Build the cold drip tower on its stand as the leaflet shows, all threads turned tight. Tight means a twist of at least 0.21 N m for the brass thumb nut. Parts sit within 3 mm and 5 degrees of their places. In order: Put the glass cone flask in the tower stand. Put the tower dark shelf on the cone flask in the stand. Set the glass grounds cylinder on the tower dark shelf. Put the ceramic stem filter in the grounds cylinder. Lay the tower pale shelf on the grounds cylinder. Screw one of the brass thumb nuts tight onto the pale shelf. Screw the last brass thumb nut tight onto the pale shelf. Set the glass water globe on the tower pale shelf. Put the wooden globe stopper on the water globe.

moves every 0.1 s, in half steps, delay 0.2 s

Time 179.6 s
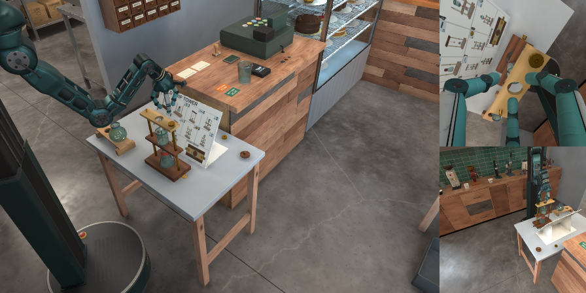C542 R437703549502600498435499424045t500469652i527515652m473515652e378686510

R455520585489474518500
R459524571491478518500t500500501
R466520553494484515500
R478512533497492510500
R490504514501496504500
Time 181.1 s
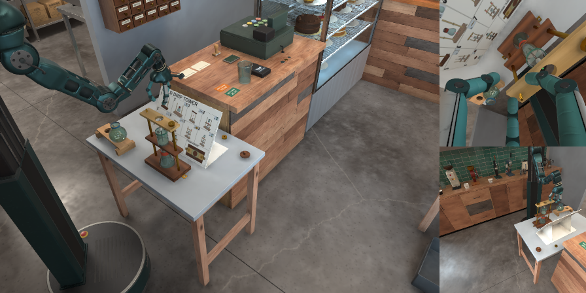C542 R428708567486598486454481413045t500469653i527515652m473515652e381678523

B500500439
R500500500500502500500 B500500432
R500500500 B500500426
B500500422
B500500419
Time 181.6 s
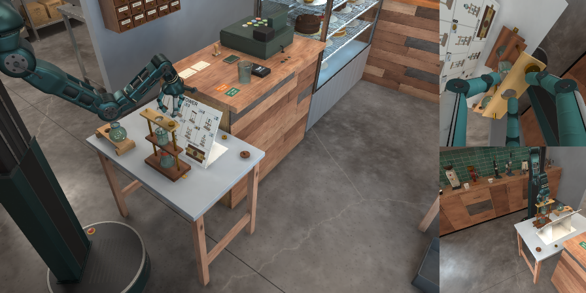C542 R444708541484598490436481425045t500469653i527515652m473515652e388678510

B500500417
B500500416
B499500417
B499500418
B500500421
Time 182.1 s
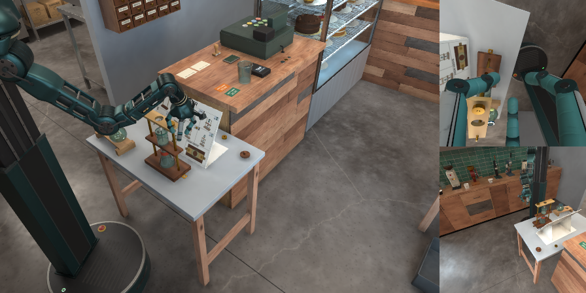C542 R456708501481598495417481448045t500469653i527515652m473515652e393678488

B500500425
B500500431
R500500500 B500500437
B500500444
B500500452
